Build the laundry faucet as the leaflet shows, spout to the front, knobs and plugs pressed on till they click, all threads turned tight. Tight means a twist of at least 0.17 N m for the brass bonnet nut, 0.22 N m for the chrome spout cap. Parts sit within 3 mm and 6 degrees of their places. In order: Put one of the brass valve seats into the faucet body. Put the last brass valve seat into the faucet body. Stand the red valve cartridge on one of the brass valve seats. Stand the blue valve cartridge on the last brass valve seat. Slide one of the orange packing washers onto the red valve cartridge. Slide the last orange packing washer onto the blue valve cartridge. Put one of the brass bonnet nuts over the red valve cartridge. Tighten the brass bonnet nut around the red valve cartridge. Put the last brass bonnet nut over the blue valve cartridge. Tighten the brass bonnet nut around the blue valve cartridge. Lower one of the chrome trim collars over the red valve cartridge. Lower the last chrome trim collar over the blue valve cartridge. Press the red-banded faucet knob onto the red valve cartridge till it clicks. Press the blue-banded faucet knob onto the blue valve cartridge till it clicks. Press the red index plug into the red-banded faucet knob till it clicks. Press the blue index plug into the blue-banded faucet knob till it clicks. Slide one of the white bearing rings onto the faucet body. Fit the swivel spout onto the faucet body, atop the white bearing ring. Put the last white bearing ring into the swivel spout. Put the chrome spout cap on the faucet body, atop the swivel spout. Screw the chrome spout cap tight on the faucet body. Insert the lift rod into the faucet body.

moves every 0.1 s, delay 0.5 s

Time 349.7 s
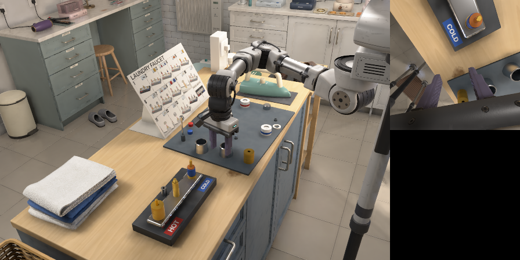C532 R512671495499600500424500565050e554620571

R519521519500482500500
R510516510500490499500
R504510504
R501506502500499500500
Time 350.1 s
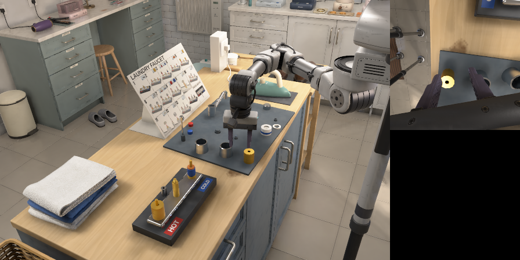C532 R530681512500600500401500515050e576629586

hold
hold
hold
R500508499501498500500
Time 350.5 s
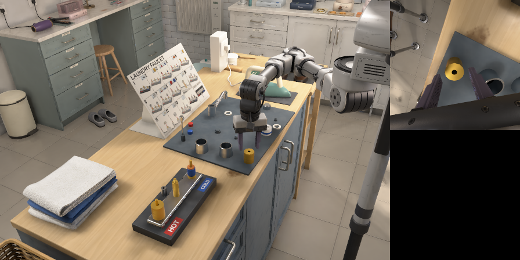C532 R537689519500600500400500491050e591635591

R500516499501497500500
R500518499
R500516500
R500509500
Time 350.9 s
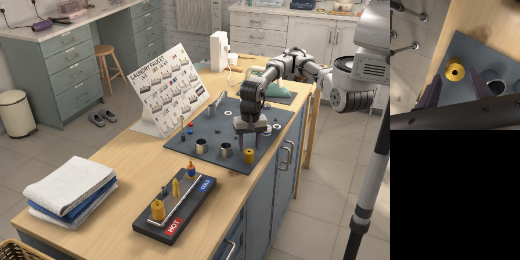C532 R537690520500600500400500491050e592636591

R500503500
hold
hold
R500500500500500500460
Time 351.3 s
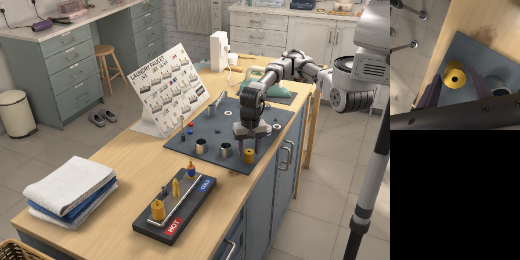C532 R537696519500600500401500488050e591638591

R500500500500500500460
R500500500500500500460
R500500500500500500460
R500500500500500500490
R500500500500500500490
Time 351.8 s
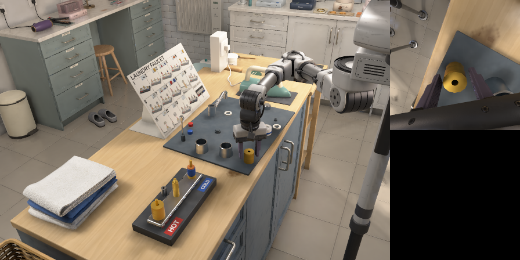C532 R537698519500600500401500488050e591639591

R500498500500500500490
R500490500
R498479499500499500500e497492500
R489468494500495500500e486488497
R478462487500490500500
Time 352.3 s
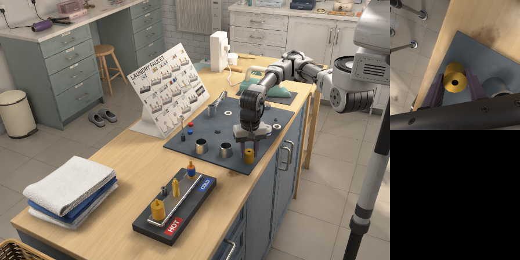C532 R537698519500600500401500488037e591639591

R467462480500485499500
R460466475500482499500
R456470473500480500500
R454473472500479501500
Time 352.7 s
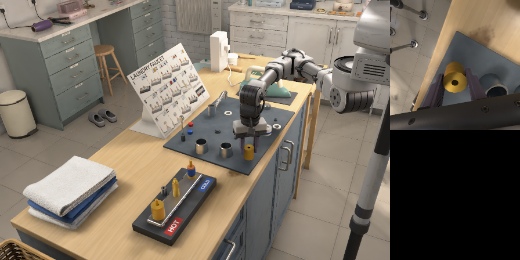C532 R537691519500600500401500487037e591637591

R453477471500479501500
R453481470500479500500e461477464
R451485470500478500500e465477463
R451491470499478501500
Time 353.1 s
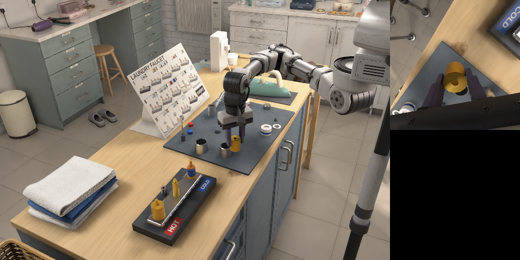C532 R521675510501600500407501464037e574629585

R460507475499482501500
R472520483500487501500
R485523492
R495519499
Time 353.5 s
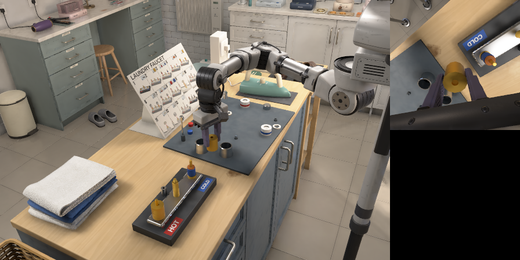C532 R500665498501600500423501436037e555621571

R500513501
R501508501500500500500
hold
hold
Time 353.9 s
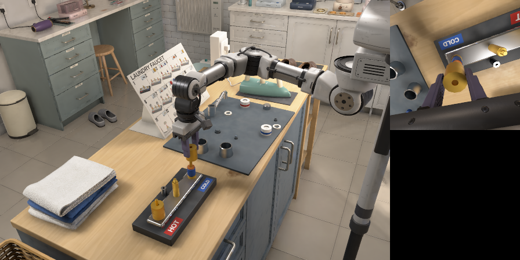C532 R484669489501600500441500419037e542620558

hold
R500501500
R501502499
R501503499
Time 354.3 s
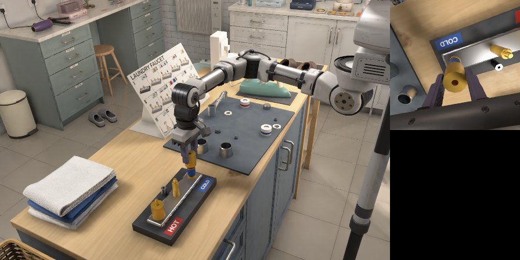C532 R484674489500600500441500419037e542623557

R500503500
R500502500
R500502500
R500503500
R500503500
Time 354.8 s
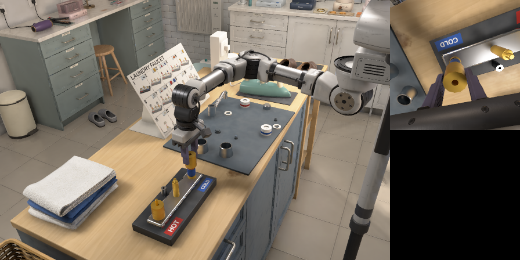C532 R484675489500600500441500419037e542624557

R500502500
R500502500
R500502500
R500503500
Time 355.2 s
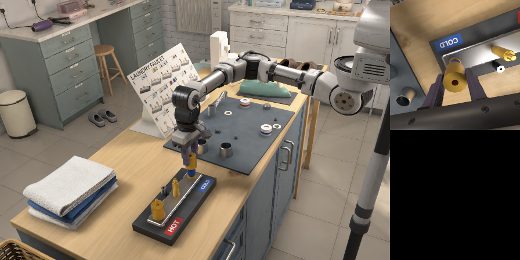C532 R484676489500600500441500419037e542624557

R500504500
R500505500
R500504500
R501504500
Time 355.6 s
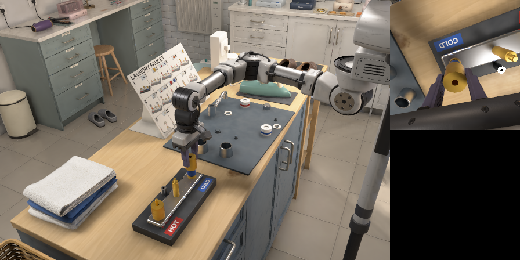C532 R484677489500600500441500419037e542625557

R501504500
R500504500
R499504500
R500504500
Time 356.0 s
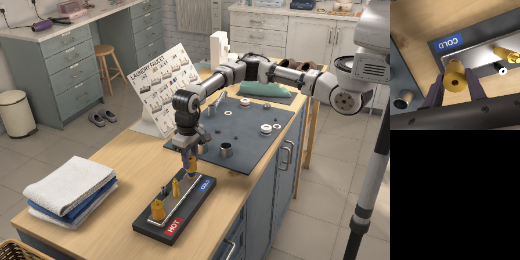C532 R484679489500600500441500419037e542626557

R500504500
R500505500
R500505500
R500504500
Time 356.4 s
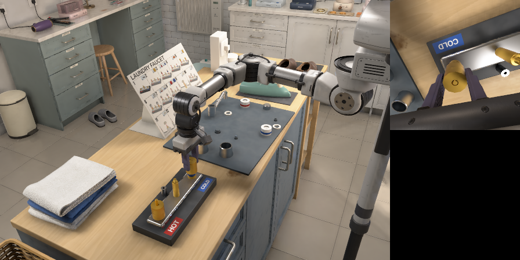C532 R484681489500600500441500419037e542627558

R500503500
R501503500
R501503500
R500501500
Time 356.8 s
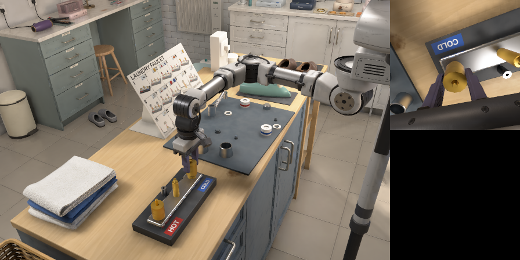C532 R484683489500600500441500419037e542628558

R500500500
hold
hold
hold
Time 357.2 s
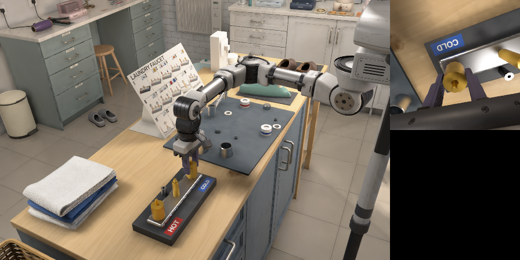C532 R484685489500600500441500419037e542629558

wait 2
R500500500500523500500
R500501500500546500500
R500501500500554500500
R500501500500555500500
R500501500501555500500
R500501500501555500500
R500501500501555500500
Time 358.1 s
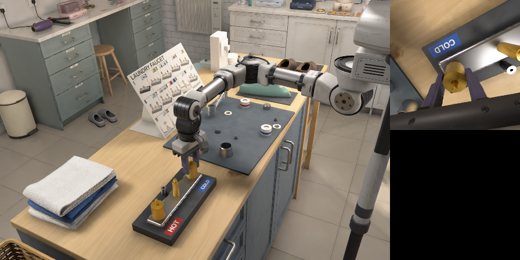C532 R484685489500600500424500435037e542629558

R500501500501555500500e500501500
R500501500501555500500
R500501500501555500500
R500501500501555500500
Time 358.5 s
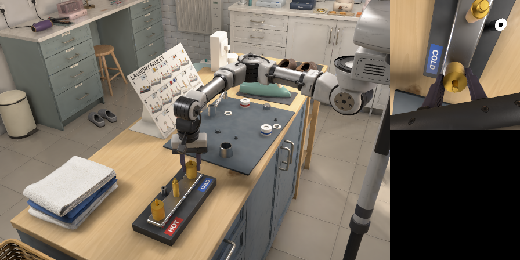C532 R484685489500600500401500512037e542627558

R500501500501555500500
R500501500501556499500
R500501500501556499500
R500501500501555499500
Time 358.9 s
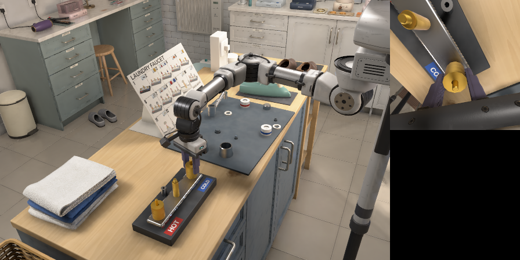C532 R484685489500600499442500582037e542627558

R500501500501555499500e498499497
R500501500501555499500
R500501500501555499500
R500501500501555499500
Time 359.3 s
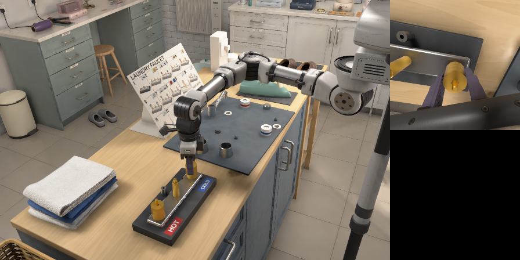C532 R484685489500600499522501598037e542625558

R500501500501551499500
R500501500501532499500
R500501500501512499500
hold
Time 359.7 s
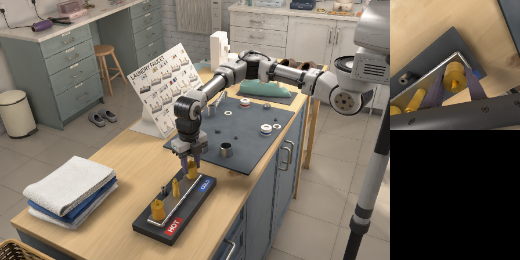C532 R484685489499600499587501550037e542624558

hold
R500500500500500500500
hold
hold
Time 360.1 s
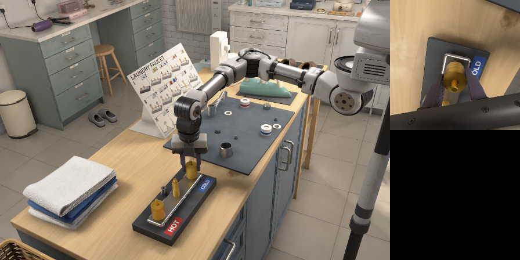C532 R484685489499600500600501493037e542622558

hold
R500500500500500500510
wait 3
R500500500500498500500
R500500500500481499500
R500501500500460499500
R500501500500449500500
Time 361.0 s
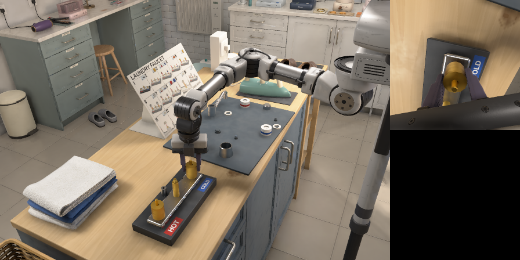C532 R484685489499600500600501492040e542622558

R500500500500447500500
R500500500500447500500
R500500500500447500500
R500500500500447500500
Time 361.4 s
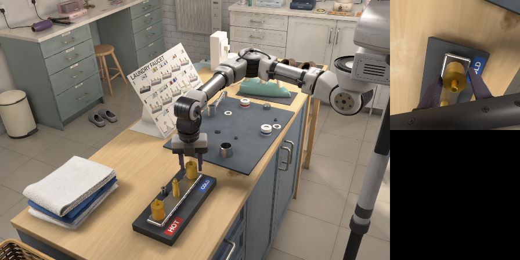C532 R484685489500600500600500503047e542622558

R500500500499446500500e500507501
R500500500499446499500
R500500500500447500500
R500500500500447500500
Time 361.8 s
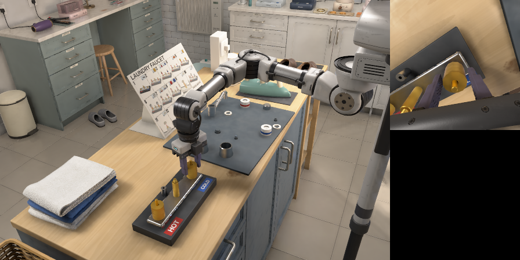C532 R484685489500600500569500573047e542623558

R500500500500447500500
R500500500499447500500
R500500500499446500500
R500500500500446500500
